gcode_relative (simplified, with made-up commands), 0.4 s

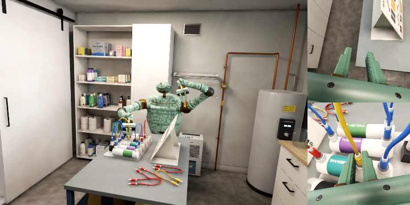R 788 -169 106, 82 29 -49, 34 -94 1, 13. L 371 223 359, 63 21 -75, -6 -95 -31, 28. Base. Camera 2199 302 642, -97 -19 -17, -20 98 4

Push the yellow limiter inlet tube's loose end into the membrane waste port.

T1 G91 G1 X0.4 Y0.0 Z0.9 A0.1 B0.1 C0.0 S28.5
